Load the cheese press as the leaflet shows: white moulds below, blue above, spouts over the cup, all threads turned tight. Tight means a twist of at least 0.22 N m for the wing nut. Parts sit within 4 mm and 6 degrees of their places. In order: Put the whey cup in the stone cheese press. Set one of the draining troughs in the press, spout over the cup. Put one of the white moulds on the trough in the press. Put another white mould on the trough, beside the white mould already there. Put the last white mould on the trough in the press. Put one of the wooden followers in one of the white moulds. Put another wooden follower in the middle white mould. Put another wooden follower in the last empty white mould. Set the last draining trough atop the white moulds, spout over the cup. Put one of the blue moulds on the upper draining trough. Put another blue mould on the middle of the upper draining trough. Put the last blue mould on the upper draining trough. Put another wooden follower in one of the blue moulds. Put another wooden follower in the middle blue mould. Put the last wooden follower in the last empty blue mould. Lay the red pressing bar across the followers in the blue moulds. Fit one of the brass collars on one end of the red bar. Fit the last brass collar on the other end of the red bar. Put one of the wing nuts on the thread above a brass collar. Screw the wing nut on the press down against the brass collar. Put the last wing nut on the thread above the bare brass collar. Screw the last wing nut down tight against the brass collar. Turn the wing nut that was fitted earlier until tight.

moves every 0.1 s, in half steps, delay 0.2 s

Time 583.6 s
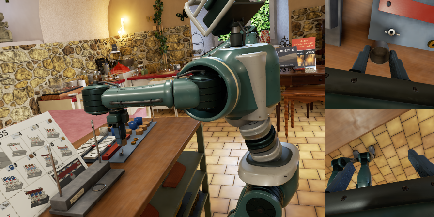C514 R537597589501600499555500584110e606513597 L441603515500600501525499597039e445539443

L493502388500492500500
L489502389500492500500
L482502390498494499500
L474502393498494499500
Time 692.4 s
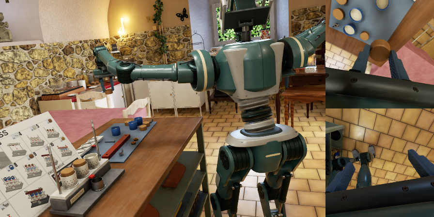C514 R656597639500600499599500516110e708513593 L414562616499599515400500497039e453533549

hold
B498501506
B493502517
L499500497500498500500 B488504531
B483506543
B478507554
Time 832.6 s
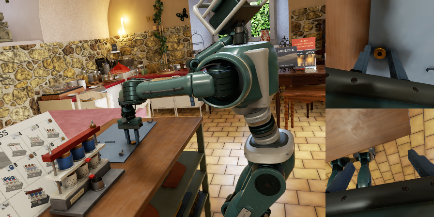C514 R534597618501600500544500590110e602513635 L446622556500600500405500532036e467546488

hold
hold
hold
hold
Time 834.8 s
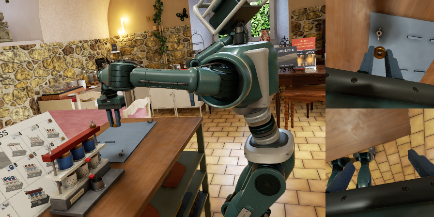C514 R534597618501600499544500590110e602513635 L434586523500600501405500532023e463527457

L470432411499500502500e519474441
L468432411
L470434411
L468436411
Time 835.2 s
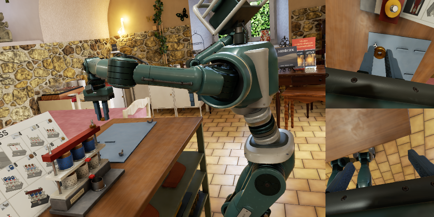C514 R534597618501600499544500590110e602513635 L428571505500600501405499532023e467522442

L467440408
L466448405498500499500
L465458398
L462478395
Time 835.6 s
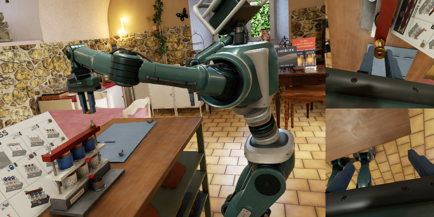C514 R534597618501600499544500590110e602513635 L421559486500600501405499532023e471519433

L461498392e517504466
L462514390
L463520393
L465528394
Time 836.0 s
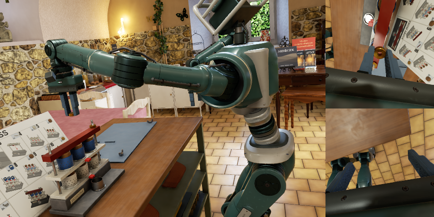C514 R534597618501600500544500590110e602513635 L414555464500600501405500532023e474520425

L465530398
L469530409
L474526424
L480518446
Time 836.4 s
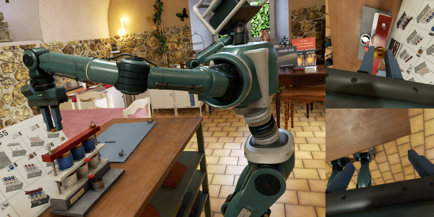C514 R534597618501600500544500590110e602513635 L406561442500600501405500532023e476523420

L486510466
L494504484
hold
hold
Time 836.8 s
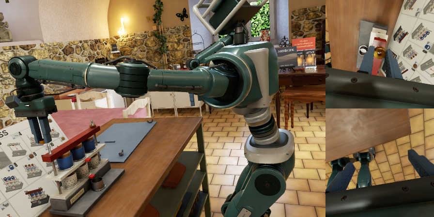C514 R534597618501600500544500590110e602513635 L403564432500600500405500532023e475525420

hold
L501500503
L503502508
L504504510
L504504510
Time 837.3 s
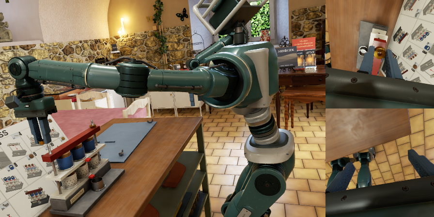C514 R534597618501600500544500590110e602513635 L403564432500600500405500532023e475525420

L504504510
L504504510
L503504508
L502504505
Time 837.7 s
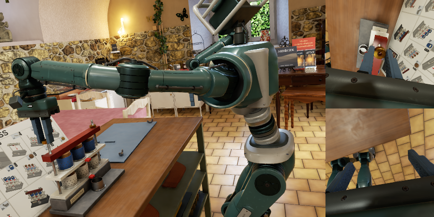C514 R534597618501600500544500590110e602513635 L404565434500600500405500532023e476525420

L499504502
L500504500
L500504500
L500504500
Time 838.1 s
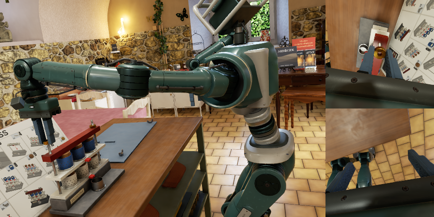C514 R534597618501600500544500590110e602513635 L404566435500600500405500532023e476526419

L500506500
L500508500
L500512500
L500512500
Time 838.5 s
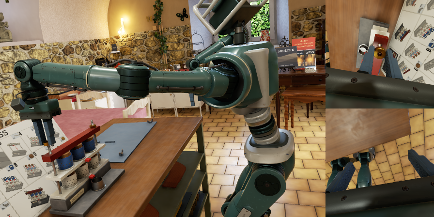C514 R534597618501600500544500590110e602513635 L404567435500600500405500532023e476526419

L500512500
L500512500
L500512500
L500512500
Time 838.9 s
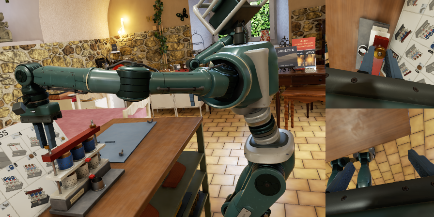C514 R534597618501600500544500590110e602513635 L404570435500600500405500532023e476527418

L500512500
L500512500
L500510500
L500510500
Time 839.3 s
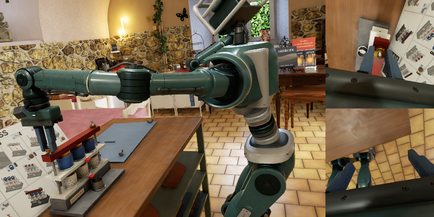C514 R534597618501600500544500590110e602513635 L404572435500600500405500532023e476528418

L500508500
hold
hold
L500500500500500500510
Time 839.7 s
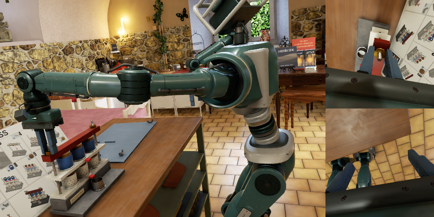C514 R534597618501600500544500590110e602513635 L404574435500600500405500532023e476529417

hold
hold
hold
L500478500
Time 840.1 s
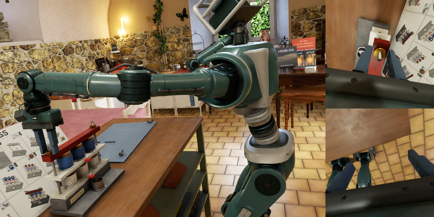C514 R534597618501600500544500590110e602513635 L404574435500600500405500532033e476529417

L501454503
L500438522e493466521
L501444544e491468527
L500474576
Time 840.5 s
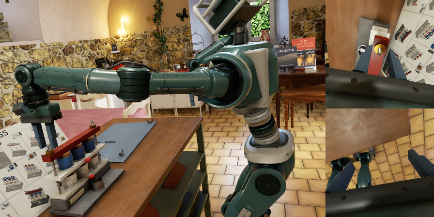C514 R534597618501600500544500590110e602513635 L404570435500600500405500532033e476528418

L501510600
L501530611500498500500
L500532613
L502532614
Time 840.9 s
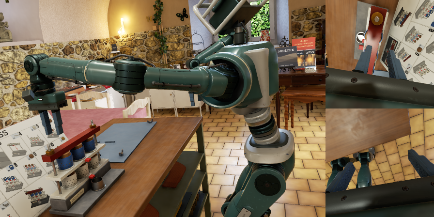C514 R534597618501600500544500590110e602513635 L404565452500600500405500532033e473524424

L501530611
L501534611
L503538610
L507548607
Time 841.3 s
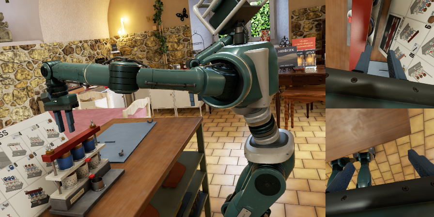C514 R534597618501600500544500590110e602513635 L404571475500600500405500531033e468525435

L510556600e485512561
L514568591
L518576586500498500500
L520584580
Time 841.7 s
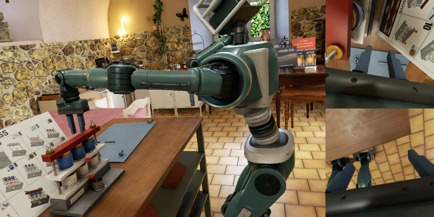C514 R534597618501600500544500590110e602513635 L406582497500600500405500531033e464527448

L519584573
L518578564
L516564555
L511544540
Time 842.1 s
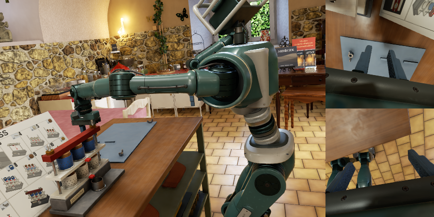C514 R534597618501600500544500590110e602513635 L409597512500600499405500530033e462534460

L507528525
L502514510502498501500
L501504503
L500500500500500500500
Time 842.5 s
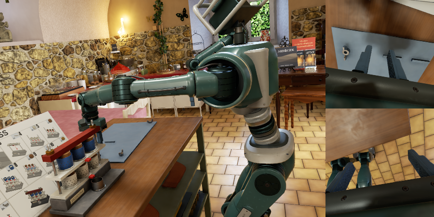C514 R534597618501600500544500590110e602513635 L412608521500600500405500530033e462540467

hold
hold
hold
hold
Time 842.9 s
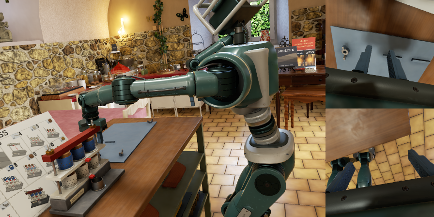C514 R534597618501600500544500590110e602513635 L412608521500600500404500530033e462540467

hold
L499500497
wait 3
B500500499
B500499491
B501496475
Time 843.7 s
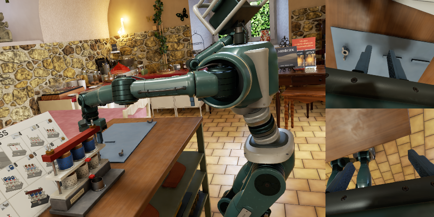C514 R534597618501600500544500590110e602513635 L412608521500600500404500530033e462540467

B502493457
B502491443
B502490435
B502490432
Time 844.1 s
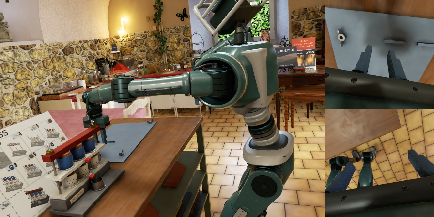C514 R542597622501600500549500587110e610513634 L413608532500600500407500536033e460540476

B502491435
B502492443
B501493457
B501496473
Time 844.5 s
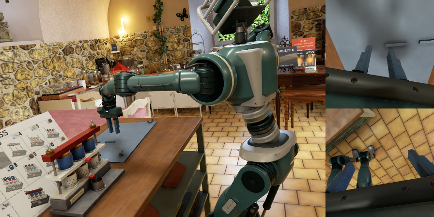C514 R569597631500600499567500575110e635513629 L424608571500600500416500555033e457540502

B501498488
B501499486
B502497472
B504494453
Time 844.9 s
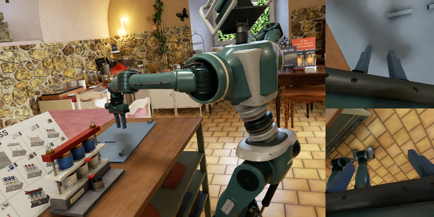C514 R578597633500600499572500570110e647513626 L429608583500600500420500560033e458540515

B505492440
B506491432
B505491431
B505492435
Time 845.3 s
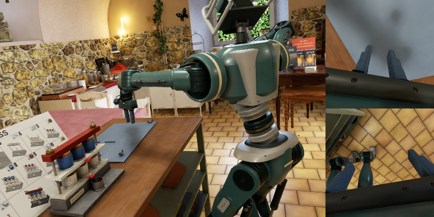C514 R595597635500600499581500559110e660513619 L441608607500600500430500571033e459540532

L500500500 B504493445
B504495459
B502497476
hold
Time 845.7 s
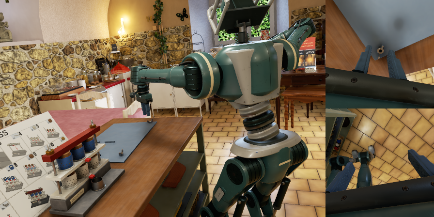C514 R616597634500600499589500545110e679513606 L459608631500600500442500582033e466540558

hold
hold
hold
hold
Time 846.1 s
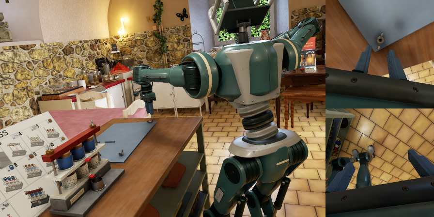C514 R621597633500600499591500541110e683513603 L464608637500600500446500584033e468540563

hold
hold
L495516496500500500497
L490534493500498500500
L490546493
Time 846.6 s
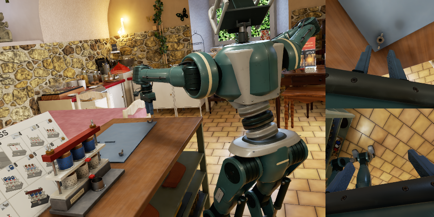C514 R621597633500600499591500541110e683513603 L464608637500600500446500584033e468540563

L494546498
L499540497
L500532500
L500522500
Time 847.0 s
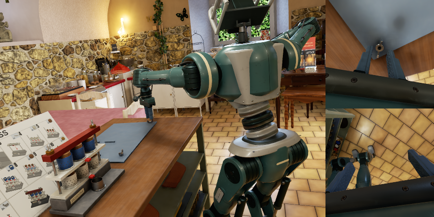C514 R621597633500600499591500541110e683513603 L462615636500600500445500583030e468544563

L500514500
hold
hold
hold
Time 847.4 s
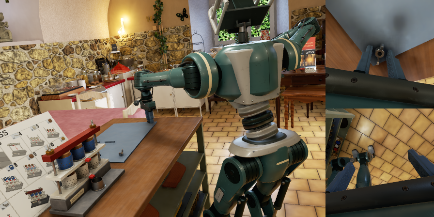C514 R621597633500600499591500541110e683513603 L462621635500600500445500583030e469547563

L500500500500500500480
hold
hold
hold
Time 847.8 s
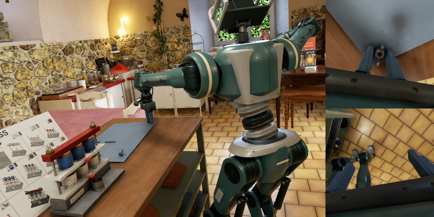C514 R621597633500600499591500541110e683513603 L462622635500600500445500583022e469547563

hold
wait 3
L500482500
L500462500
L497444501
